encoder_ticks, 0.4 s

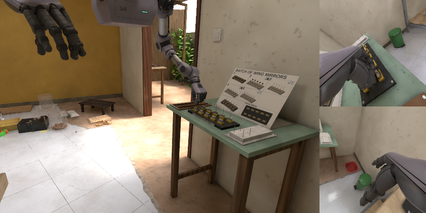R joints -24 96 92 -51 37 142, 454 -447 374, -8 16 -98, 93 37 -1, 96, tips 15 -12 123, 26 105 124, 5 106 125, -16 106 122, -40 102 103. L joints -45 30 111 41 -25 -23, 216 351 41, 4 -5 -100, -93 36 -6, 0, tips 14 -41 108, 21 -52 109, 5 -45 63, -12 -43 56, -28 -40 51. Torso joints 630. Base. Camera 914 -556 384, -72 62 -30, 65 76 1
1769,3142,3094,1465,2474,3663,96,15,-12,123,26,105,124,5,106,125,-16,106,122,-40,102,103,1535,2386,3314,2513,1758,1788,0,14,-41,108,21,-52,109,5,-45,63,-12,-43,56,-28,-40,51,630,0,0,2048

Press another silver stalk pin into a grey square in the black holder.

1772,3140,3093,1461,2478,3665,96,15,-12,123,26,105,124,5,106,125,-16,106,122,-40,102,103,1544,2374,3299,2528,1759,1762,0,20,-56,99,20,-37,97,5,-46,62,-12,-44,56,-27,-40,51,630,0,0,2048
